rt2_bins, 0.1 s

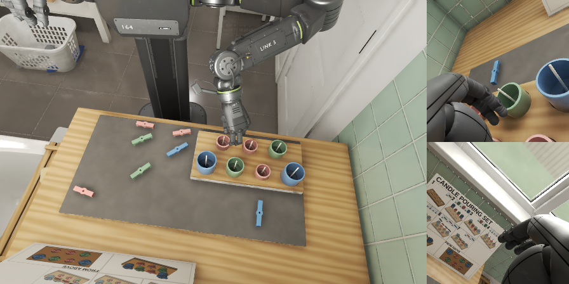R 492 -24 508, 10 -6 -99, 97 -23 11, 81, tips 13 -10 103, 18 89 104, 3 90 105, -11 90 102, -24 88 86. L 472 250 114, 2 1 -100, -92 -38 -2, 28, tips 12 -20 105, 20 -61 106, 5 -60 106, -8 -34 55, -18 -33 50. Base. Camera 822 157 713, -48 7 -87, 3 100 6

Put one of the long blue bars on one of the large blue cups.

0 128 128 128 128 128 128 0 128 128 128 128 128 128 128 128 128 128 128 128 128 128 128 126 111 123 128 129 135 181 128 128 127 128 128 127 128 127 127 128 128 128 128 128 128 128 128 128
